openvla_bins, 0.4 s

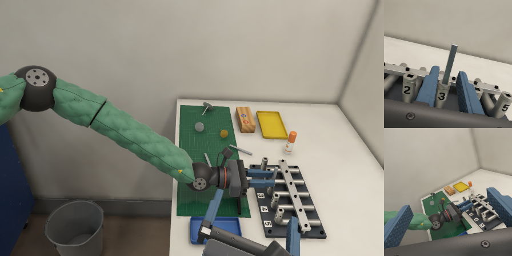R 98 132 489, 30 -50 81, 93 33 -14, 110. L 229 150 927, 100 3 3, 1 60 -80, 27. Camera 750, 5 -80 -60

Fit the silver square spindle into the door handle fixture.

128 128 128 128 128 128 255 77 117 118 128 128 128 69
